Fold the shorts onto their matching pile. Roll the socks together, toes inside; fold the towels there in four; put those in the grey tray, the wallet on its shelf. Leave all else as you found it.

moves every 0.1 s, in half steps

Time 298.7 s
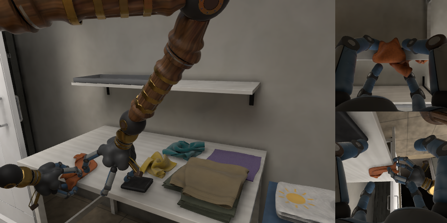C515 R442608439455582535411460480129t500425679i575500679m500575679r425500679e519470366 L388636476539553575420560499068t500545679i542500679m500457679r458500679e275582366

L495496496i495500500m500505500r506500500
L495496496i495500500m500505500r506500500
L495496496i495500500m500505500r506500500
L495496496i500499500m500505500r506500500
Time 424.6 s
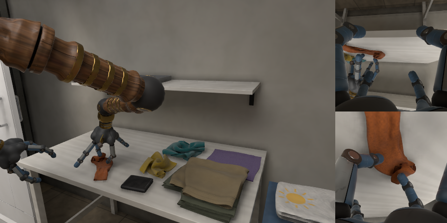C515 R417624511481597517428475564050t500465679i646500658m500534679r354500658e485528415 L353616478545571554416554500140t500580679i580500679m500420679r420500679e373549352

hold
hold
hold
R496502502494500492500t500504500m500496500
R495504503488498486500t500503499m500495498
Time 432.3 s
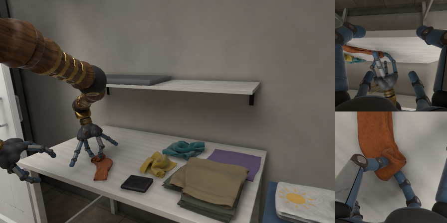C515 R404629522525595483420530551026t500478679i645500658m500523679r354500657e432520450 L353616478545571554416554500140t500580679i580500679m500420679r420500679e373549352

R498500496497500495500t500505500m500495500
R501500497497500495500t500505500m500495500
R499500498496498493500t500505500m500495500
R499500498495500491500t500506500m500494500
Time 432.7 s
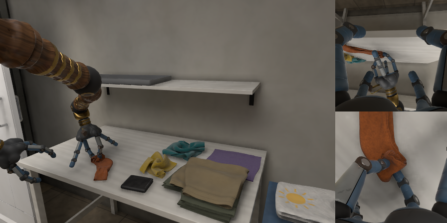C515 R404629522530594481421535550015t500483679i645500658m500518679r354500657e427521451 L353616478545571554416554500140t500580679i580500679m500420679r420500679e373549352

R499500498495500491500t500506500m500494500
R499500498494500489500t500506499m500494499
R499500498494500489500t500507499m500493499
R499500498495500491500t500507499m500493499
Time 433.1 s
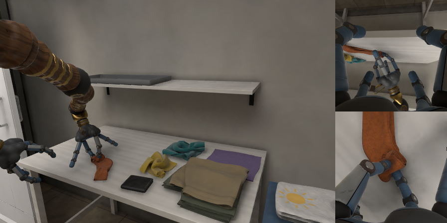C515 R404629522536590476424543549006t500487681i645500658m500513680r354500657e417522452 L353616478545571554416554500140t500580679i580500679m500420679r420500679e373549352

Rt500504498m500496498
Rt500511494i499500501m500488493r503500503
Rt500516491i495500504m500481489r507500506
R501498497t500518490i491500507m500477487r507500506
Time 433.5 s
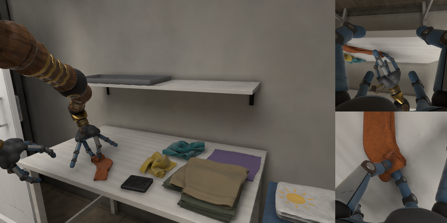C515 R404630522537590476425544548004t500488681i642500661m500512680r358500661e414522452 L353616478545571554416554500140t500580679i580500679m500420679r420500679e373549352

Ri492500507m500478487r508500506
Ri492500506r508500506
Ri492500506r508500506
Ri492500505r508500505
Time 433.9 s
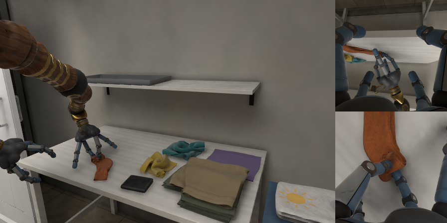C515 R404629522537590476425544548004t500488681i632500669m500512680r367500668e414522452 L353616478545571554416554500140t500580679i580500679m500420679r420500679e373549352

Ri493500505r508500505
Ri494500503r508500505
Ri496500503r508500505
Ri499500500r507500504
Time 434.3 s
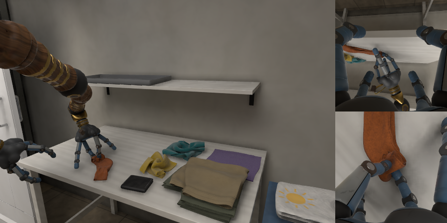C515 R404629522537590476425544548004t500488681i626500673m500512680r377500674e414522452 L353616478545571554416554500140t500580679i580500679m500420679r420500679e373549352

Ri498500501r504500502
R500500496i502500498
Rr502500501
R501496497501500502500
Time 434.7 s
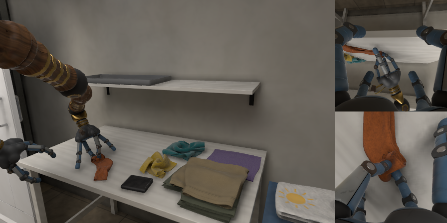C515 R404630522537590476425544548004t500488681i621500676m500512680r380500676e414522452 L353616478545571554416554500140t500580679i580500679m500420679r420500679e373549352

R504490498506502506500r502500501
R504486495508502511500
R506484494510504515500
R506482494510506515500
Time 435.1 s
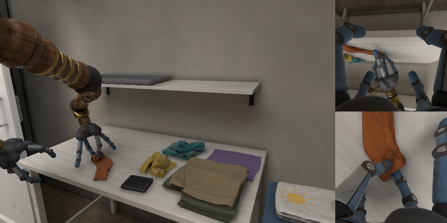C515 R405627522529594481422534553004t500488681i622500675m500512680r382500676e428520451 L353616478545571554416554500140t500580679i580500679m500420679r420500679e373549352

R506482494511506517500r501500500
R503482494511508517500
R503482494511508517500r501500500
R505484493511508517500r502500500
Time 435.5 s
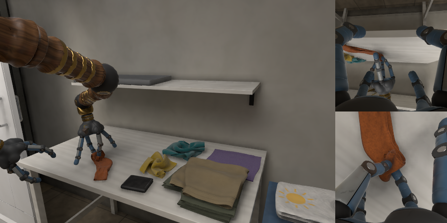C515 R405623521517598489422520559004t500489680i622500675m500512680r383500677e444519447 L353616478545571554416554500140t500580679i580500679m500420679r420500679e373549352

R507484492512510518500e567498473
R508482489513510520500
R510480485515512519500
R512482484515514519500
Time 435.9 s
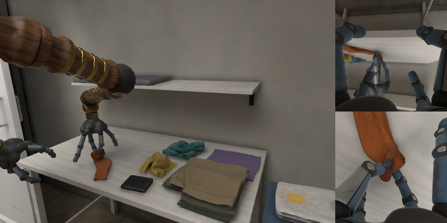C515 R407620519502600499426502567004t500489680i622500675m501513680r385500677e460519440 L353616478545571554416554500140t500580679i580500679m500420679r420500679e373549352

R511482483518514520500
R510486481518514520500
R511490483519516519500
R509494484518516517500e554524440
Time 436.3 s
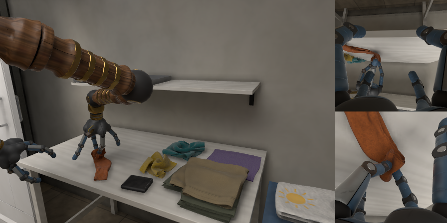C515 R409617516489598514435482574004t500490680i622500675m501513681r385500677e476524427 L353616478545571554416554500140t500580679i580500679m500420679r420500679e373549352

R508498482518514517500e549526438
R510500481520512516500
R509502479522514516500
R509502479522514516500
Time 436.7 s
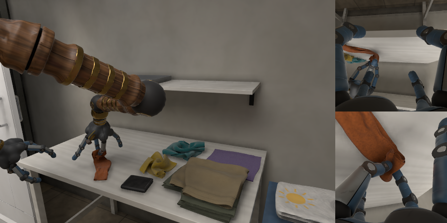C515 R411617513480593531447463576004t500490680i622500675m501513681r385500677e486531412 L353616478545571554416554500140t500580679i580500679m500420679r420500679e373549352

R508504477522512516500
R508502480521512514500
R507502483520514512500
R505504484519512510500
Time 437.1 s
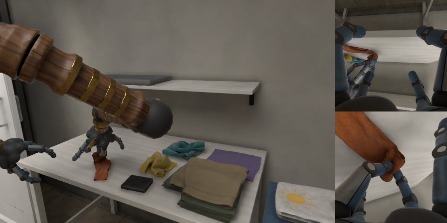C515 R413618510475586545457448574004t500490680i622500675m501513681r385500677e490541395 L353616478545571554416554500140t500580679i580500679m500420679r420500679e373549352

R503504485519510510500
R501506486518510508500
R501508486515510508500
R501510486515510508500e486540444
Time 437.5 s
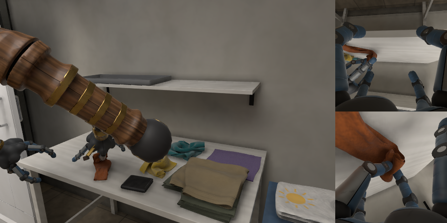C515 R414619507473577558467436570003t500490680i622500675m502514681r385500677e489551380 L353616478545571554416554500140t500580679i580500679m500420679r420500679e373549352

R500512487514510506500e483538446
R501512488514510506500
R501514488514508504500
R500512491511506503500
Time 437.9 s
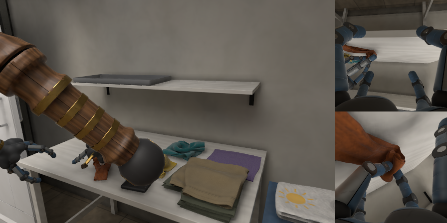C515 R415622505474568568475427564003t500491680i622500675m502514681r385500677e485560368 L353616478545571554416554500140t500580679i580500679m500420679r420500679e373549352

hold
R497500499
hold
hold
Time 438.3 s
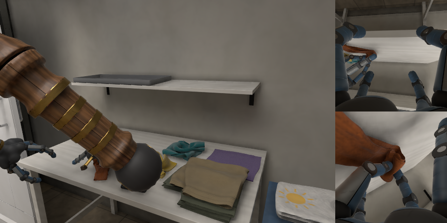C515 R415622505474567569476426563003t500491680i622500675m502514681r385500677e483562366 L353616478545571554416554500140t500580679i580500679m500420679r420500679e373549352

R497498495502504499500
R496498493503510501500
R498498492503510501500
R500502491503510501500
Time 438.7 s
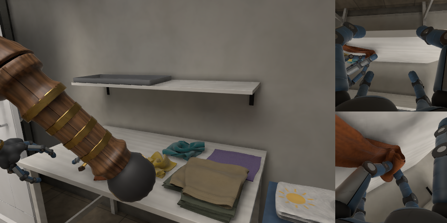C515 R415622503478566572480425563003t500491680i622500675m502514681r385500677e479566362 L353616478545571554416554500140t500580679i580500679m500420679r420500679e373549352

R502504490503510501500
R500502491502510499500
R500502491502510499500
R499504489502508499500
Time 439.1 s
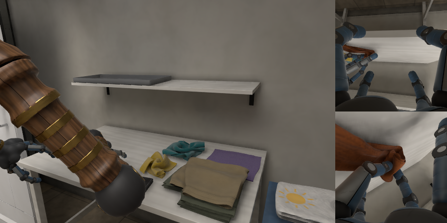C515 R416623502483565574485424563003t500491680i622500675m503514681r385500677e474571357 L353616478545571554416554500140t500580679i580500679m500420679r420500679e373549352

R500506491500508500500
R499506494501508502500
R500504496503506501500
hold
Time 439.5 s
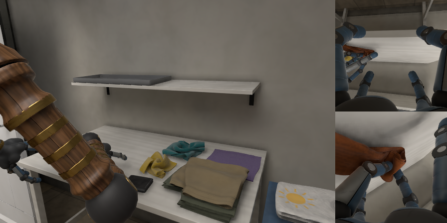C515 R416624500486564576489423563003t500491680i622500675m503514681r385500677e470574353 L353616478545571554416554500140t500580679i580500679m500420679r420500679e373549352

hold
R497498499
Rt500514492i506500497r499500500
R494498501497500499500t500504495i514500491m497487491r492500497
R493500504t500484500i518500487m497508496r480500489
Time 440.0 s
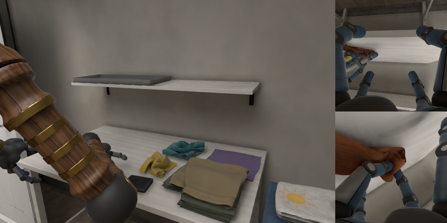C515 R416624500486564576489423563003t500491680i625500674m503514681r384500676e469574354 L353616478545571554416554500140t500580679i580500679m500420679r420500679e373549352

R496498500492500498500t500477501i512500491m497522498r478500487
R498496496485500497500t500474500m498526500r481500487
R498494496475500495500i505500496r486500489
R498494496469500494500t500493499m500508501
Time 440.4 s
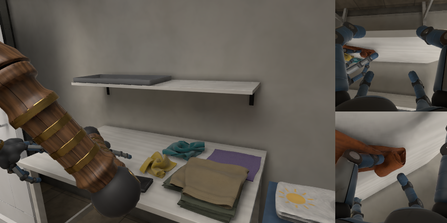C515 R416624500488571570488429570048t500466679i636500666m500534678r360500663e471572360 L353616478545571554416554500140t500580679i580500679m500420679r420500679e373549352

R496494497467500493500i505500496
R498496496467500493500i505500496r499500499
R497496495468500495500i505500495
R497496495473500496500i505500496
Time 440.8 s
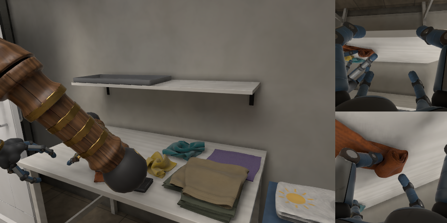C515 R416624499492588547484452586057t500462679i642500661m500538679r354500658e474567375 L353616478545571554416554500140t500580679i580500679m500420679r420500679e373549352

R498496496480500497500i505500496
R499498494486500496500
R499496494489500497500i501500499
R499498494490500498500i501500499e507488521
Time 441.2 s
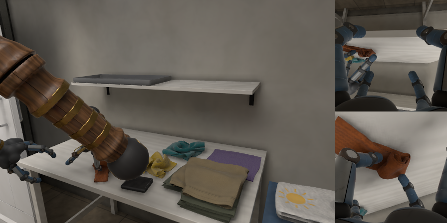C515 R416624497494593536483463591057t500462679i645500659m500538679r354500658e474564383 L353616478545571554416554500140t500580679i580500679m500420679r420500679e373549352

R499498494492500498500
R499498494492500498500
R499498494493500499500
R499498494493500499500
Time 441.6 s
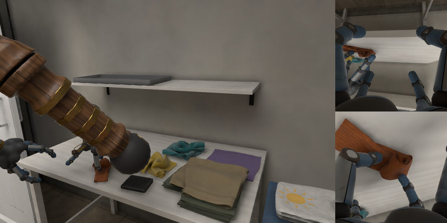C515 R416624496495595531483469593057t500462679i645500659m500538679r354500658e475562386 L353616478545571554416554500140t500580679i580500679m500420679r420500679e373549352

R499498494495500498500
R499498494
R497498495497500499500
hold
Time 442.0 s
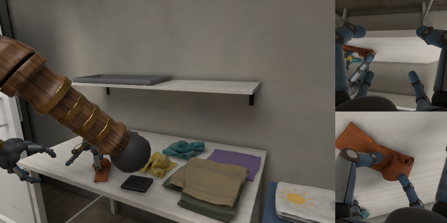C515 R417624494495596528483472594057t500462679i645500659m500538679r354500658e475562387 L353616478545571554416554500140t500580679i580500679m500420679r420500679e373549352

R497498499500500500500
hold
hold
hold
hold
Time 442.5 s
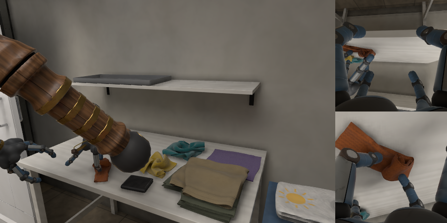C515 R417624494495596528483472594057t500462679i645500659m500538679r354500658e475562387 L353616478545571554416554500140t500580679i580500679m500420679r420500679e373549352

R500492500495498498500 L494500501500502500500
R500486500487498498500 L491500505499504498500
R499484503483496498500 L488500507499506498500
R498484505482494496500 L486500508500508500500
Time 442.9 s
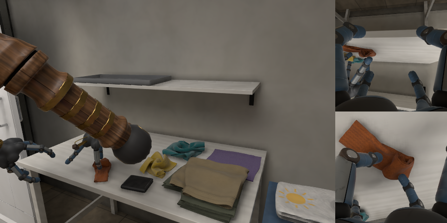C515 R417621494496598518480481596057t500462679i645500659m500538679r354500658e475559392 L351616479547571553416554503140t500580679i580500679m500420679r420500679e371552353

R497484506484494495500 L484498508500510500500
R498482505484494495500 L484498508500510500500e479532525
R497482506482492496500 L484500508500510500500
R498482510482490496500 L485500510499510498500
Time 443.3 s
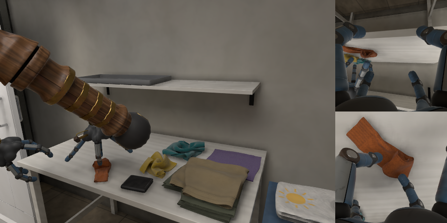C515 R417618495498600507475493597057t500462679i645500659m500538679r354500658e474553403 L349616481550571549416554508140t500580679i580500679m500420679r420500679e367559357

R497482515481488494500 L485500510499510498500
R494480519480486492500 L485500510500510500500
R491480521480486492500 L484500508500510500500
R492484520480486492500 L484498508501508497500
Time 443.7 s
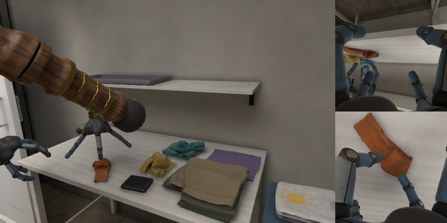C515 R416614500504599490464511593057t500462679i645500659m500538679r354500658e470544417 L346616484554571545417554515140t500580679i580500679m500420679r420500679e361566362

R494488519486486494500 L484498508501508497500e480526526
R493490517490488494500 L484500508500510500500e478526527
R495494512491490496500 L487500509500510500500e474526528
R497496511494490497500 L487498509500510500500
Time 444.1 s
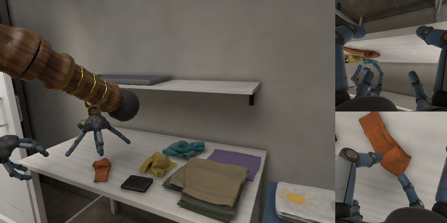C515 R415613503509598482457520588057t500462679i645500659m500538679r354500658e464538426 L343616486558571541419554521140t500580679i580500679m500420679r420500679e356571367

R496496509495492496500 L486498508500508500500
R494496510496492497500 L489498506500508500500
R496496509497492499500 L491500505
R498498508499494498500 L495500503500504500500
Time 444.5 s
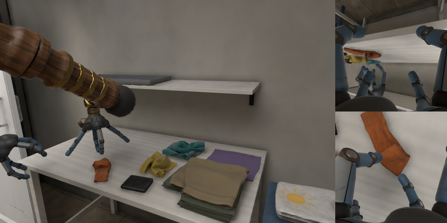C515 R415612505511597480452523584057t500462679i645500659m500538679r354500658e461536430 L341616487559571538420554524140t500580679i580500679m500420679r420500679e351575370

hold
hold
R501498497500500500500
hold
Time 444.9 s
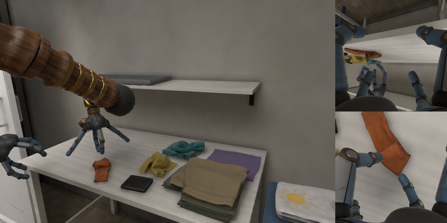C515 R415612506512597480451524584057t500462679i645500659m500538679r354500658e460535431 L341616488560571538420554525140t500580679i580500679m500420679r420500679e350576371

R497498499t500502500m500497500
R493502504500496500500t500505500m500494500
R490508507499492498500
R490510507499492498500t500504500
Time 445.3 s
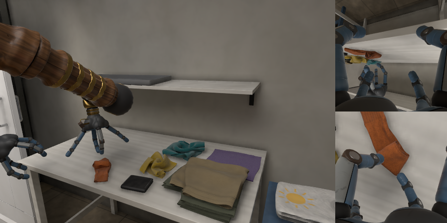C515 R413614507513597479448525582047t500466679i645500659m500533679r354500658e458535432 L341616487560571538420554525140t500580679i580500679m500420679r420500679e350576371

R489512506500492500500t500503499i501500499m500494498r501500501
R491512505500492500500t500501500m500499500r499500500
R491514505500492500500i502500498
R491514505500492500500e488494511
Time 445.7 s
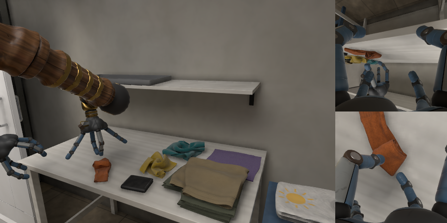C515 R412616509514597480444525579043t500468678i644500660m500531679r353500657e455535434 L341616488560571538420554525140t500580679i580500679m500420679r420500679e350576371

R492516502500492500500
R493516504499492498500i503500497
R494518501499494498500
R497518499
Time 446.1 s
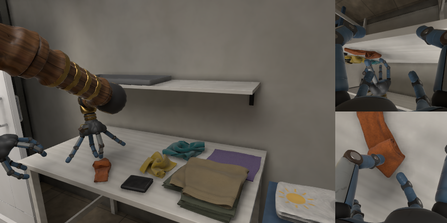C515 R410621509516596479439526575044t500468679i644500660m500531679r355500658e452534436 L341616488560571538420554525140t500580679i580500679m500420679r420500679e350576371

R499518498
R499518498
R499520498500498500500
R499520498
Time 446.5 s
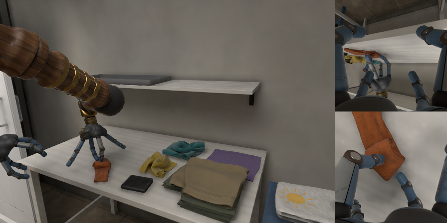C515 R410626510517596479439527574044t500468679i644500660m500531679r355500658e450536436 L341616488560571538420554525140t500580679i580500679m500420679r420500679e350576371

R501518497
R501510497
hold
R499498498
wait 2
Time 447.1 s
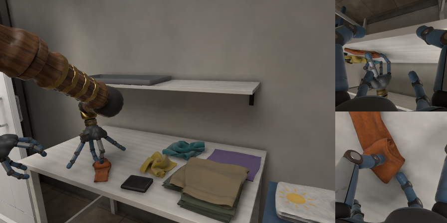C515 R410628509517596479439527575044t500468679i644500660m500531679r355500658e449537436 L341616488560571538420554525140t500580679i580500679m500420679r420500679e350576371

R501500497
hold
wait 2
R499500498
hold
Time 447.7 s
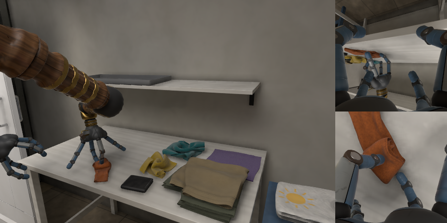C515 R410628509517596479439527575044t500468679i644500660m500531679r355500658e449537436 L341616488560571538420554525140t500580679i580500679m500420679r420500679e350576371

R501500497
R501500497
hold
Rt500501500
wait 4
R501500497
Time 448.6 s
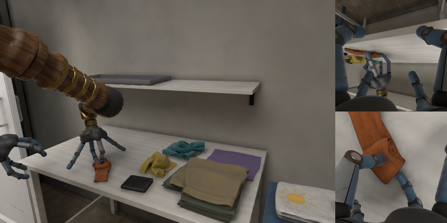C515 R410629509517596479439527575043t500469679i644500660m500531679r355500658e449537435 L341616488560571538420554525140t500580679i580500679m500420679r420500679e350576371

hold
Rt500500501
R499500498
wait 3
R501500497t500507499i502500498m500495500
hold
